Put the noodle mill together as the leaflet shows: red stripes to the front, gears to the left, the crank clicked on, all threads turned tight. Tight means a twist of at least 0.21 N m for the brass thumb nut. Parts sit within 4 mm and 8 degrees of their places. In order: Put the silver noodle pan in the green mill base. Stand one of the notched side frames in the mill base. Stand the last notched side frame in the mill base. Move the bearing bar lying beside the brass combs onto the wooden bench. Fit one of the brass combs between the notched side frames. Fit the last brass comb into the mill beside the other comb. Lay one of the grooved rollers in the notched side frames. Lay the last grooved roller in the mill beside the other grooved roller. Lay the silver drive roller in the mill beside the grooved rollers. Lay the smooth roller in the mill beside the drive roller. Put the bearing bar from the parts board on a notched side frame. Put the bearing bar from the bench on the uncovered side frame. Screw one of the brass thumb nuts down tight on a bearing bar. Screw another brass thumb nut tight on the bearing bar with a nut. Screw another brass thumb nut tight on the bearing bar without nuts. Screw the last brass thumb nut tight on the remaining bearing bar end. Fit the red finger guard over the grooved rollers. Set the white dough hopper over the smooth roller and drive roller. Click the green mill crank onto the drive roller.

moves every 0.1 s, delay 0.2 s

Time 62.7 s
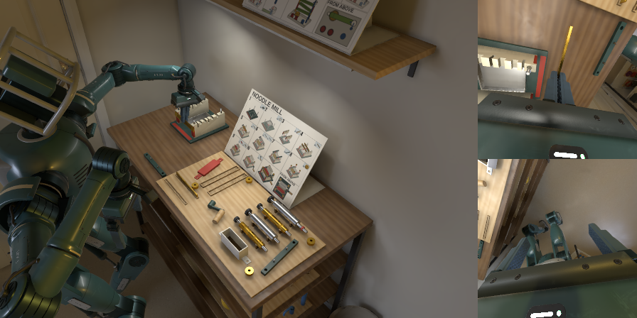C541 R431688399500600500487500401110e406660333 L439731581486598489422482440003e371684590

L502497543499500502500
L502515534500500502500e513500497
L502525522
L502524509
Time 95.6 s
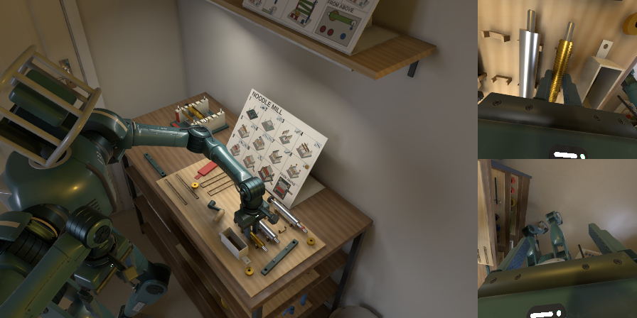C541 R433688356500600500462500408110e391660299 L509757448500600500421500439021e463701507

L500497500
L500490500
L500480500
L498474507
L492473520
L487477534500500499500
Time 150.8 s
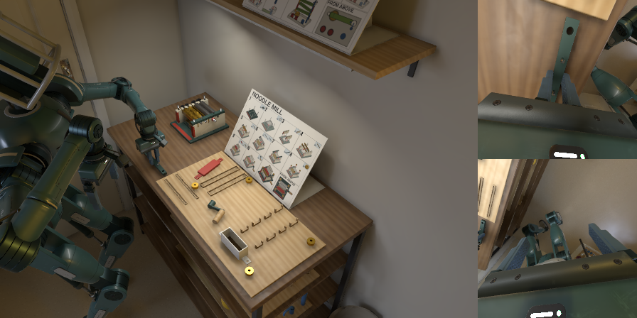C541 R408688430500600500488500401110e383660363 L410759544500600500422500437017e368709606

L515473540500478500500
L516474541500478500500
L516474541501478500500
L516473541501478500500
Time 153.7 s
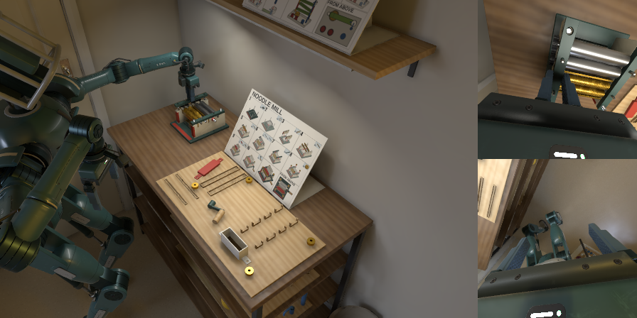C541 R408688430500600500488500401110e383660363 L440736627501600499561499421017e367693612

L500505500
L500505499
L500505499
L500504500
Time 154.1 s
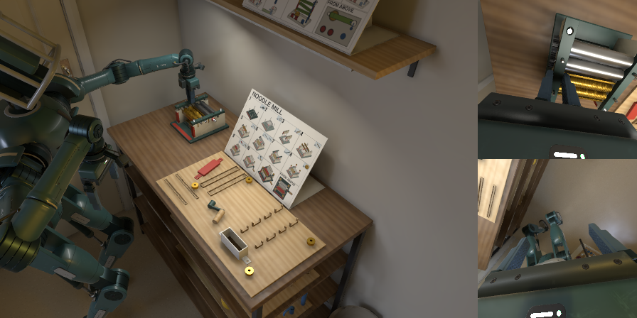C541 R408688430500600500488500401110e383660363 L440738627501600499561499421017e367694612

L500504500
L500502500
hold
hold
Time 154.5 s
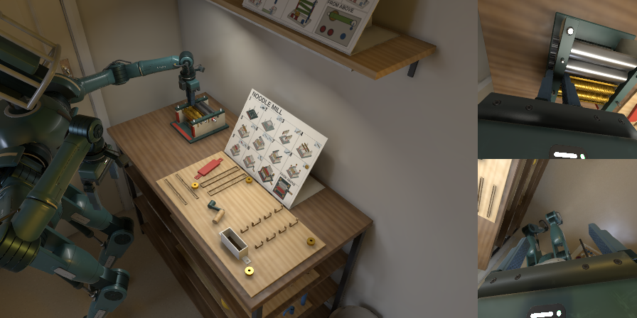C541 R408688430500600500488500401110e383660363 L440741627501600499561499421017e367694612

L500501500500500500512
hold
hold
hold
L500499500
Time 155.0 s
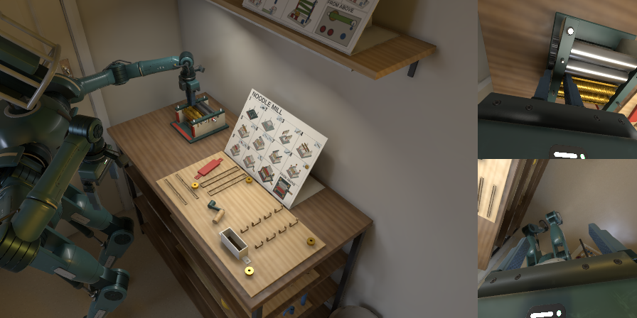C541 R408688430500600500488500401110e383660363 L440741627501600499561499421029e367695612

L500496500
L500489500
L500481500
L501477491
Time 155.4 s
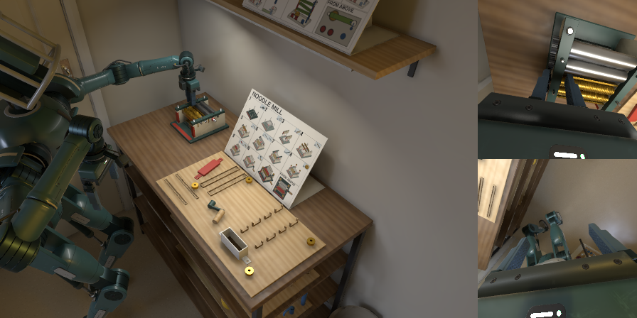C541 R408688430500600500488500401110e383660363 L440739627501600499561499421029e367694612

L503480473500502500500
L505488458500503501500
L505497450500503501500
L505504447500503500500
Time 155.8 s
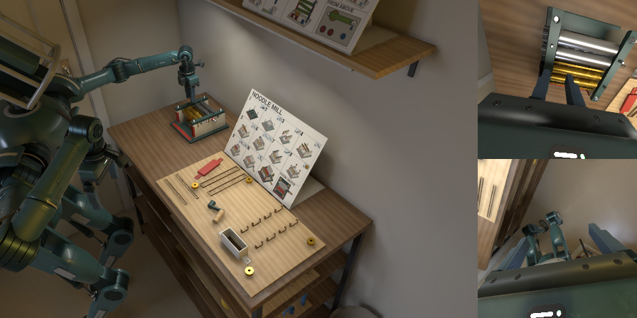C541 R408688430500600500488500401110e383660363 L442730616501600500559499419029e368692611

L506505446500503500500
L506504447500503500500
L506504446499503501500
L506505446499503501500
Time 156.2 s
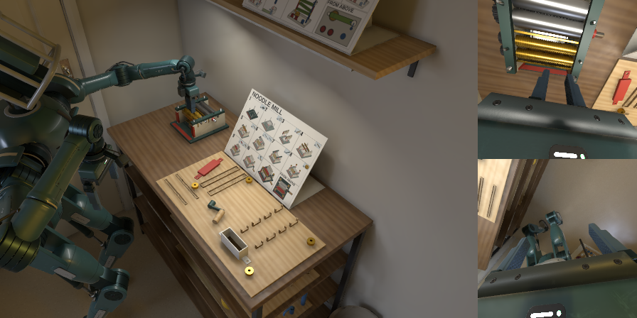C541 R408688430500600500488500401110e383660363 L444732596501600500556500417029e371695609

L506506447500503500500e519499486
L505509448500503500500e519498485
L506511449500503500500
L506514448499503500500
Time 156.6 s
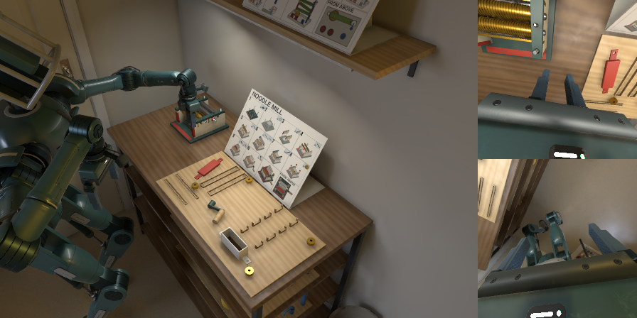C541 R408688430500600500488500401110e383660363 L447734572500600501552500415029e379697603

L506516449499503500500
L506516449500503500500
L506516449500503500500
L505516449500503500500
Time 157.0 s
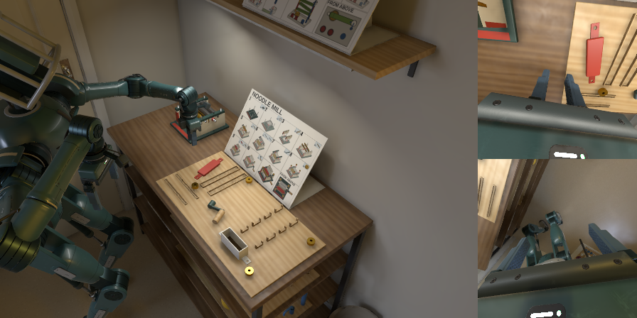C541 R408688430500600500488500401110e383660363 L450741549500600500548500412029e389700593

L505516450500503499500
L506516449500503499500
L506516449500503500500
L505513455
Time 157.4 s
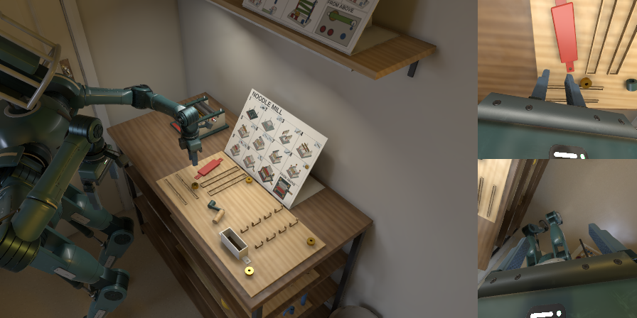C541 R408688430500600500488500401110e383660363 L453748527501600501544500410029e397703579

L504509468500502499500
L503506481
hold
L500500499
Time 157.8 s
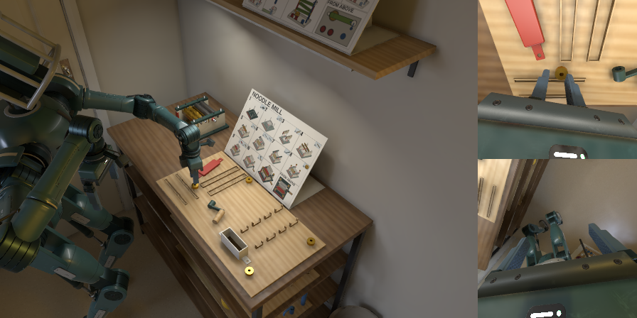C541 R408688430500600500488500401110e383660363 L455753509501600501541501409029e403705564

hold
L500500500
L500500500500500500505
hold
hold
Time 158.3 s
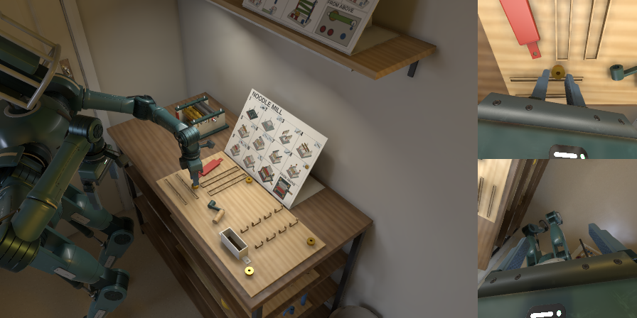C541 R408688430500600500488500401110e383660363 L455754508501600501541500409029e403705562

hold
L500501500
L500504500
L500506500
L500506500500501501500
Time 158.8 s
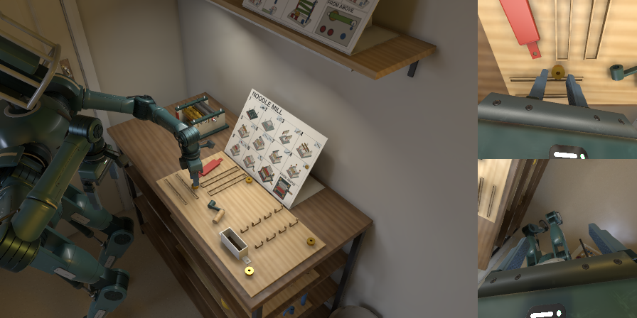C541 R408688430500600500488500401110e383660363 L455754508501600501541500409034e403705562

L500505500
L500505500
L500506500
L500506500
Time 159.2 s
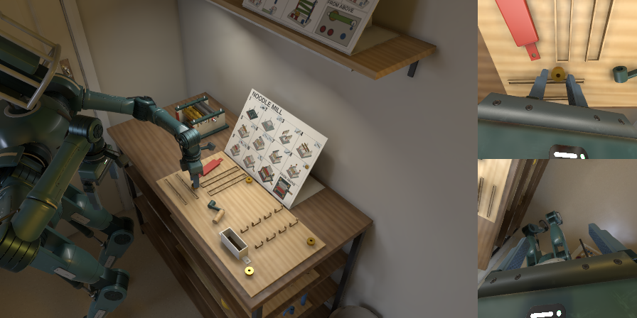C541 R408688430500600500488500401110e383660363 L455756508500600501540501408034e403706562

L500506500
L500505500
L500504499
hold
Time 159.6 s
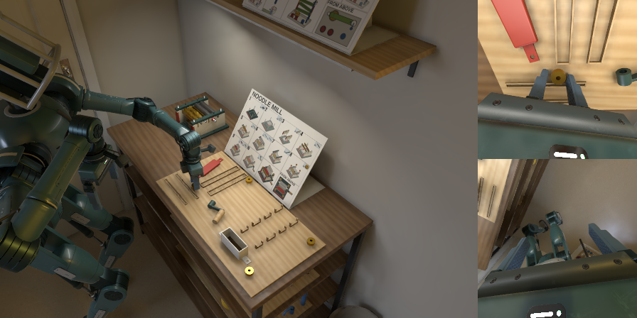C541 R408688430500600500488500401110e383660363 L455759509500600501540501408034e403707561

L500501500
hold
hold
L499500500500500500465
hold
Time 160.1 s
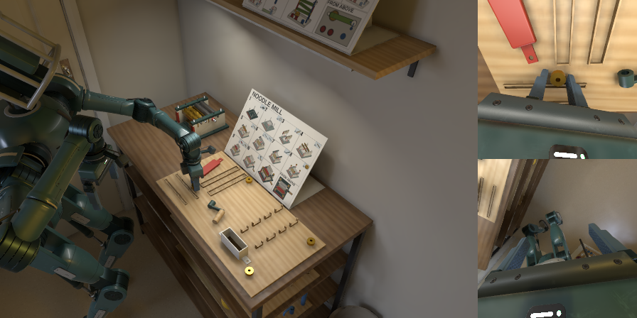C541 R408688430500600500488500401110e383660363 L455760508500600501540501408034e403708561

L500500500
hold
hold
L500498500
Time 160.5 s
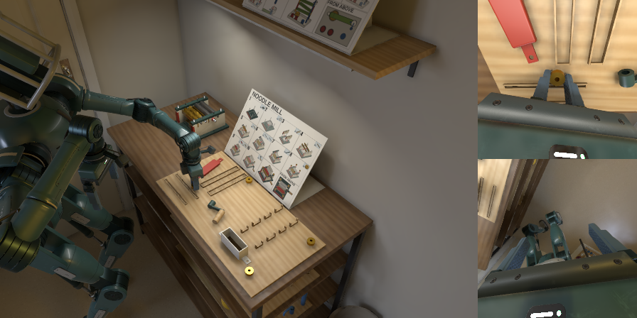C541 R408688430500600500488500401110e383660363 L455760508500600501540501408026e403708561

L500495500
L500488501
L500480502
L497477514500491500500
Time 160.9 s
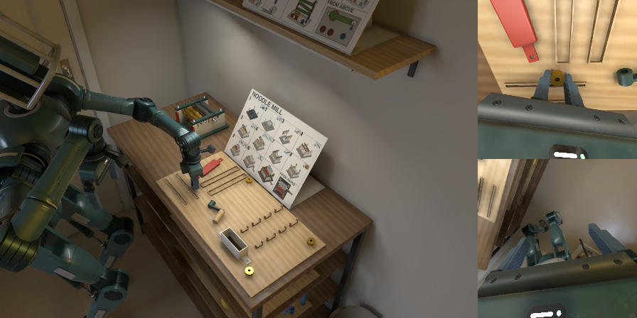C541 R408688430500600500488500401110e383660363 L455758508500600501540501408025e403707562

L492478532500480500500
L489482544500473500500
L487487548500471500500
L487489548500470501500e481496540
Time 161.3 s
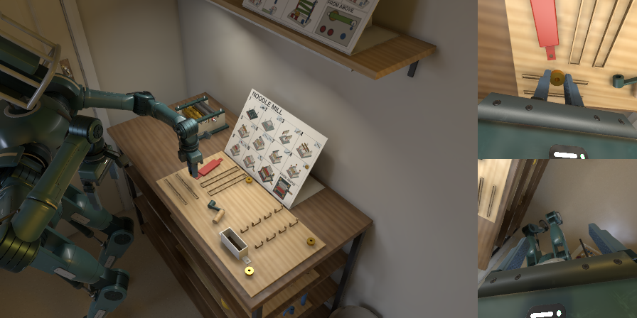C541 R408688430500600500488500401110e383660363 L453749518501600501557500418025e402705569

L487489549500470501500e480492539
L488489549500470501500e478492536
L488489548500470501500e476496532
L487490548500470500500e475495530
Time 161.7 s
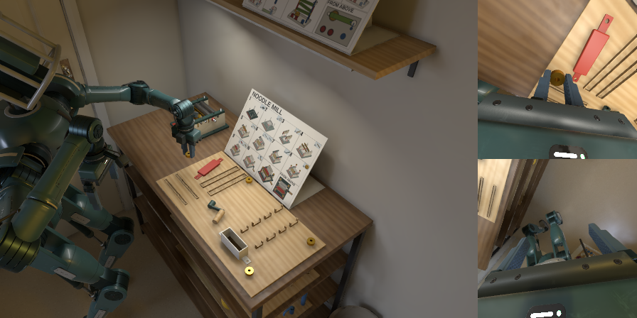C541 R408688430500600500488500401110e383660363 L447744539500600501588500452025e393703586

L487490549500470500500e474486531
L488489549500471501500e473484529
L488488549500470501500
L488489547501470500500
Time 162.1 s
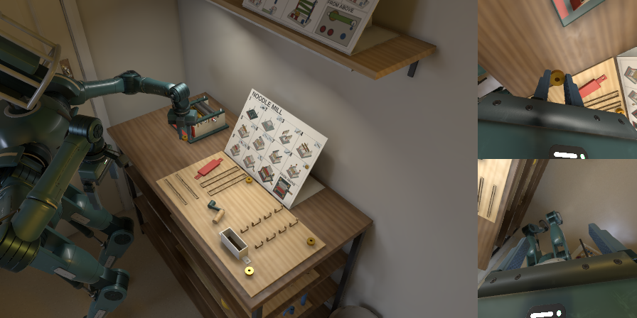C541 R408688430500600500488500401110e383660363 L441739561500600500600500497025e381699601

L488490548501471500500
L487490549500471500500
L487491549500470500500
L488491549500470500500
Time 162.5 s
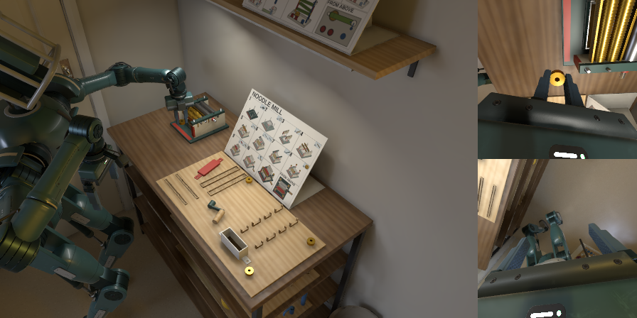C541 R408688430500600500488500401110e383660363 L435734582500600501591500541025e369695610

L488492549500470500500
L488493549501469500500
L488495547501468501500
L491502535500477500500
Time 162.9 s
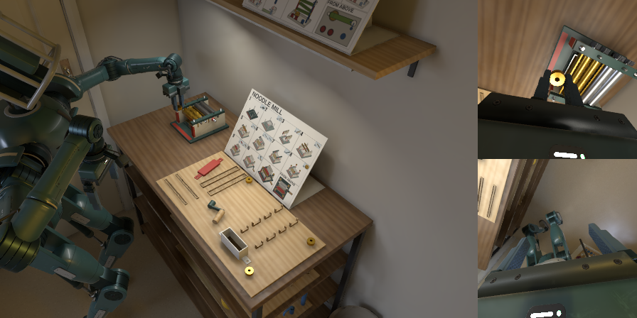C541 R408688430500600500488500401110e383660363 L429730604500600500563500578025e358692616

L496511517
L499511506501499500500
L500505502
L500501500
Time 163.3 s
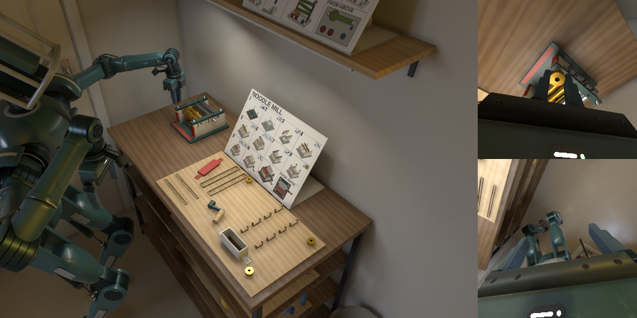C541 R408688430500600500488500401110e383660363 L426733616500600500540500592025e352690618

hold
hold
L500502500
L500504500
L500505500499500500500
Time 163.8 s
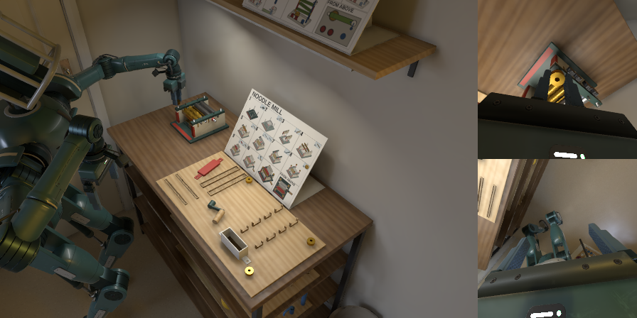C541 R408688430500600500488500401110e383660363 L426733617500600501540499592025e352691618

L500505500
L500505500
L500505500
L500504500
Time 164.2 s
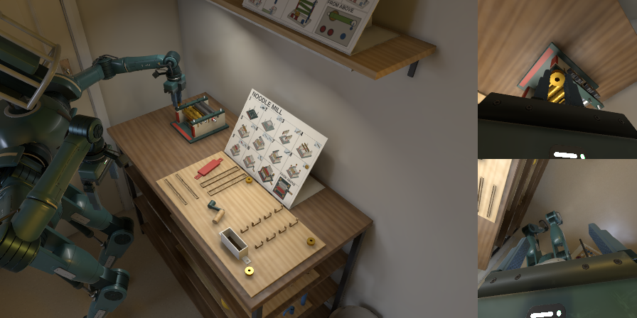C541 R408688430500600500488500401110e383660363 L426736616500600500540500592025e352691618

L500502500
hold
hold
L500502500500510500507
L500502500500529500500
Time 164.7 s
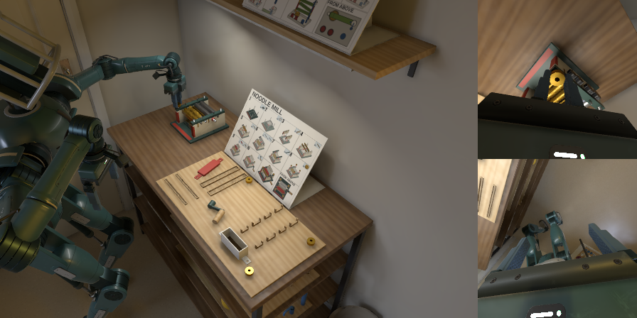C541 R408688430500600500488500401110e383660363 L426737617500600500540500592025e352691618

L500502500500542500500
L500502500500546500500
L499502499500546500500
L499502499500546500500
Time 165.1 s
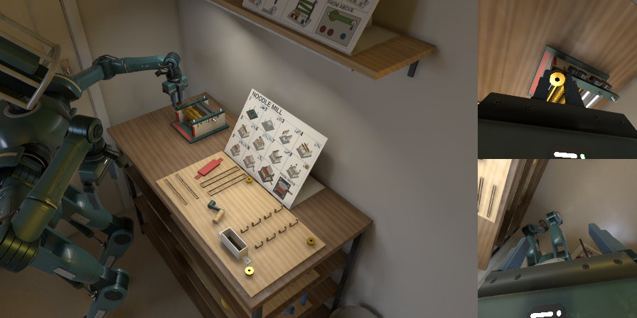C541 R408688430500600500488500401110e383660363 L426737617500600500570500571025e352691618

L499502499500547500500
L499501499500546500500
L499501499500546500500
L499501499500547500500
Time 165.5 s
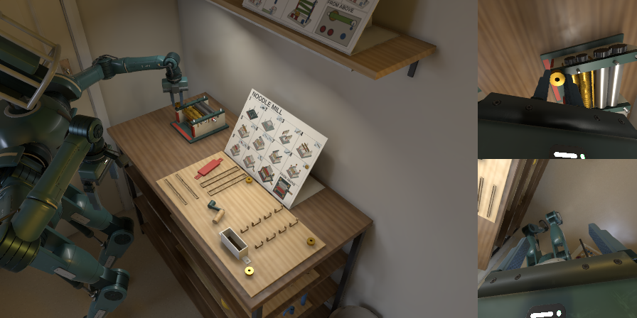C541 R408688430500600500488500401110e383660363 L426737617500600500600500500025e351691618

L499501499500547500500
L499501500500546501500
L499501500500546501500
L499501500500547500500
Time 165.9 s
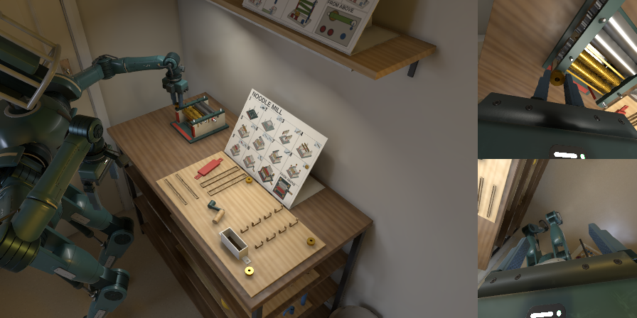C541 R408688430500600500488500401110e383660363 L426737617501600500582500443025e351691618

L498501500500546500500
L498501500500546500500
L499501500500546501500
L499501500500546501500
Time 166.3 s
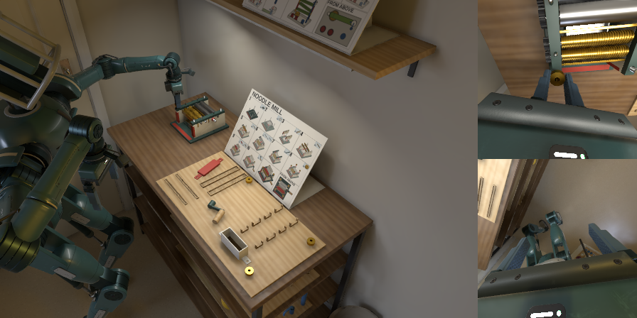C541 R408688430500600500488500401110e383660363 L426737617501600500526500403025e351691618

L499501500500545500500
L499501501500545500500
L499501501500546500500
L499501501500546500500
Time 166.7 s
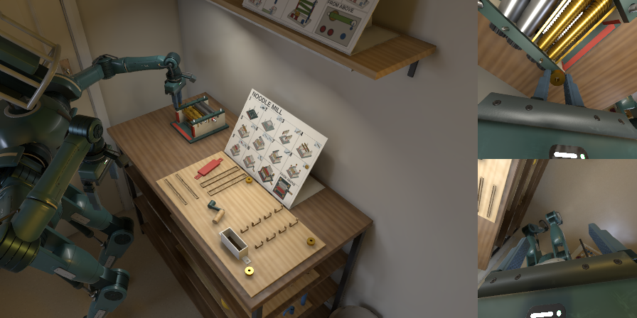C541 R408688430500600500488500401110e383660363 L426737616500600500450500413025e352691618

L499501501500546500500
L499501501500545500500
L499501501500545500500
L499501500500546500500
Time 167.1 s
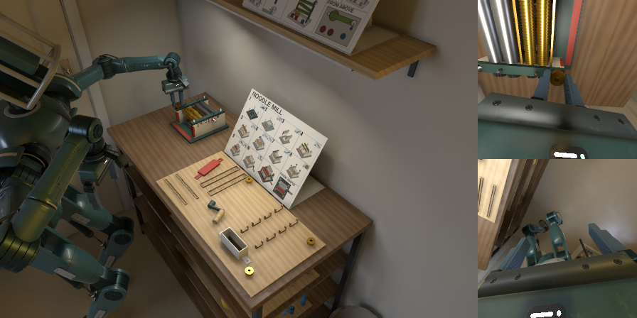C541 R408688430500600500488500401110e383660363 L426737616500600499409500458025e352690618

L500502500500546500500
L500502500500545500500
L500502501500545500500
L500501500500546500500
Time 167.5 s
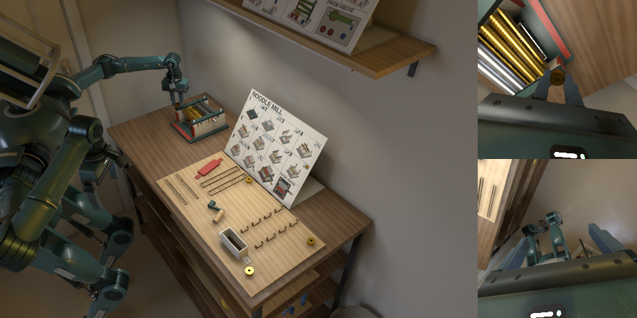C541 R408688430500600500488500401110e383660363 L426737616499600500406500534025e352690618

L500501500500546500500
L500501500500539500500
L500501500500521500500
hold
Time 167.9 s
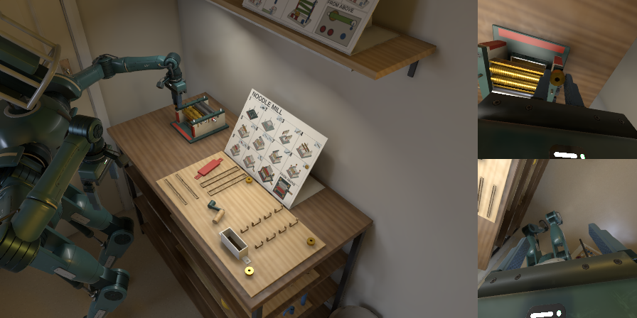C541 R408688430500600500488500401110e383660363 L426737616499600500443500582025e352690618

hold
L500501500500477500510
L500502500500454500500
L501501500501446500500
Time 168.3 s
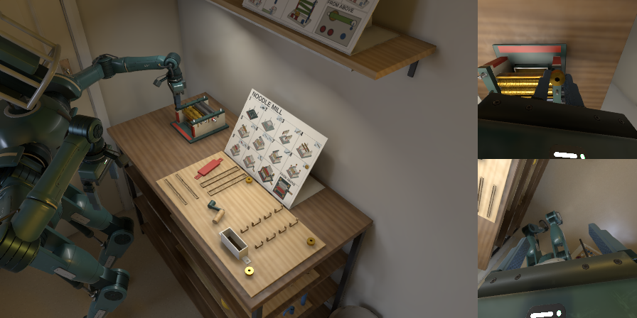C541 R408688430500600500488500401110e383660363 L426737616499600500459499591025e352690618

L501499500501445500500
L500500500501446500500
L500500500501446499500
L500500500501446499500
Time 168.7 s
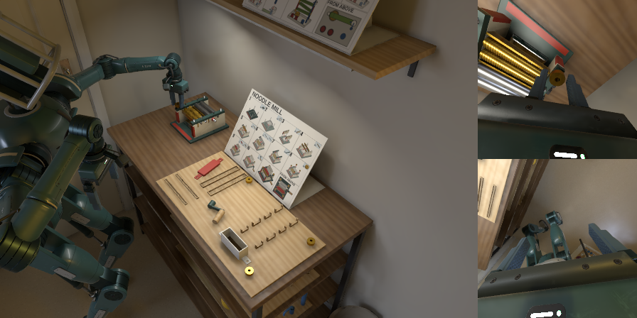C541 R408688430500600500488500401110e383660363 L426737617499600500408499538035e352691618

L500500500500446500500
L500500500500447500500
L500500500500446500500
L500500499500446500500
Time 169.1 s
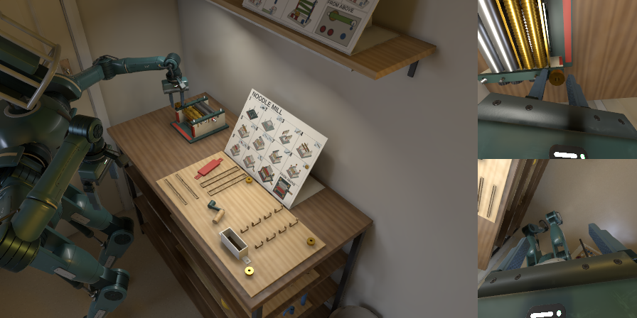C541 R408688430500600500488500401110e383660363 L426737617499600501414499449035e352692618

L500500499501447500500
L500500500501447500500
L500500500500446500500
L500500500500445500500e501499500
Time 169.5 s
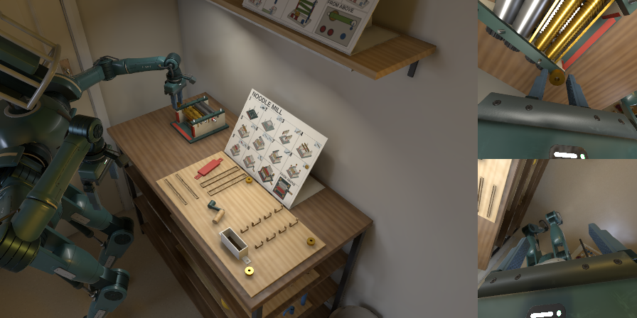C541 R408688430500600500488500401110e383660363 L426737616499600501469500405035e352692618

L500500500501446500500
L500500500501447500500
L500500500500447500500
L500500500500446500500
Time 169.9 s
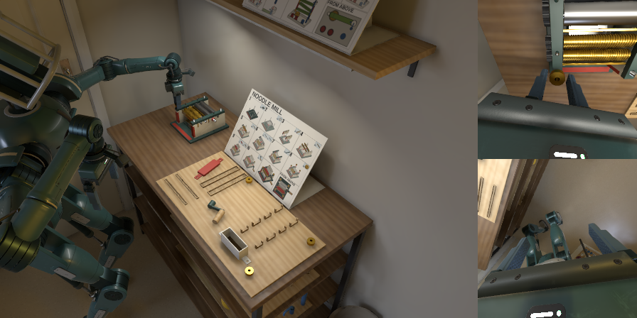C541 R408688430500600500488500401110e383660363 L426737616499600500549501413035e352692618

L500500500501446500500
L500500500501446500500
L500500500500446500500
L500500500500446500500
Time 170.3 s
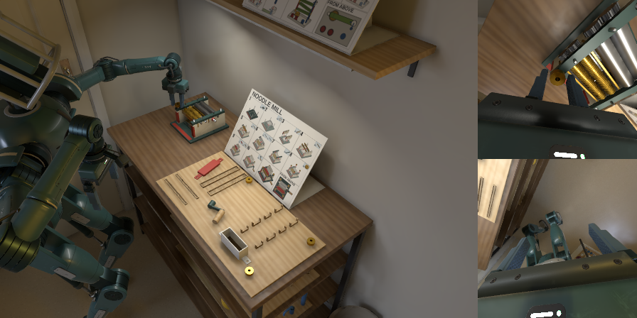C541 R408688430500600500488500401110e383660363 L426737616499600500597501476035e352693617

L500500500500446501500
L500500500500446500500
L500500500501450500500e499497501
L500500500500469500500
